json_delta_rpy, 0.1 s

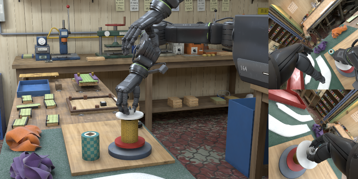R 536 -84 153, 0 2 -100, 91 41 1, 20, tips 13 22 104, 20 54 106, 5 55 105, -9 35 47, -18 35 43. L 522 -15 351, 0 0 -100, -100 0 0, 81, tips 13 10 103, 18 -89 104, 3 -90 105, -11 -90 102, -24 -88 86. Base. Camera 852 909 459, -31 -92 -22, -95 32 0

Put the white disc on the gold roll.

{"right": {"position": {"x": -0.5, "y": 0.1, "z": -1.2}, "grip": 0.06, "thumb": {"thumb_x": -0.5, "thumb_y": -6.5, "thumb_z": 2.1}, "index": {"index_x": 1.1, "index_y": 3.8, "index_z": 1.5}, "middle": {"middle_x": 0.5, "middle_y": 3.7, "middle_z": 1.5}}}
